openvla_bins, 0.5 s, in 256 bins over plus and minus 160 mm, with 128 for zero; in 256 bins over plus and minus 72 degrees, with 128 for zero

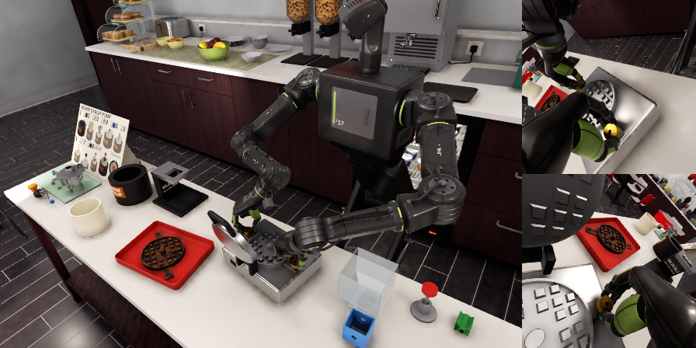R -41 177 1103, 9 84 54, -99 2 13, 16, tips 12 31 124, 24 64 125, 5 61 124, -10 43 56, -22 42 51. L 99 247 968, 10 84 54, 45 45 -77, 18, tips 15 -31 124, 24 -62 125, 6 -65 125, -10 -40 63, -21 -39 56. Base. Camera 1626, -8 -83 -54

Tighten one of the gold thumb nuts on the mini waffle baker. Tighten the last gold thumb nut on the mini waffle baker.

128 128 128 128 128 128 3 128 128 128 128 128 128 128 128 128 128 128 128 128 128 128 127 128 127 134 181 162 5 129 127 128 129 129 128 128 129 128 128 128 126 128 128 126 128 128 128
